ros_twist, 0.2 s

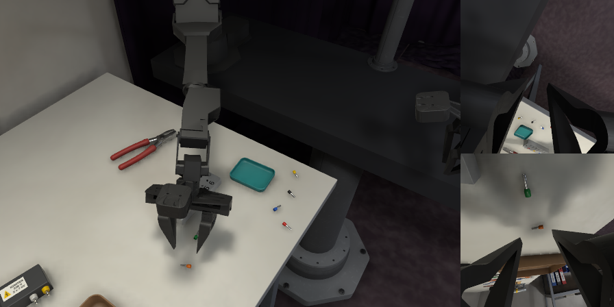R 616 -86 843, 49 22 -85, -41 91 0, 42. L 247 245 939, -5 -14 -99, 94 33 -9, 27. Camera 846 181 1433, -57 -41 -71, -58 82 -1

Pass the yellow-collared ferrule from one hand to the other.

right_twist: {linear: {x: 0.007, y: 0.006, z: -0.019}, angular: {x: 0.01, y: -0.01, z: 0.01}}
right_gripper: {position: 0.042}
left_twist: {linear: {x: 0.000, y: 0.000, z: 0.000}, angular: {x: 0.00, y: 0.00, z: 0.00}}
left_gripper: {position: 0.027}
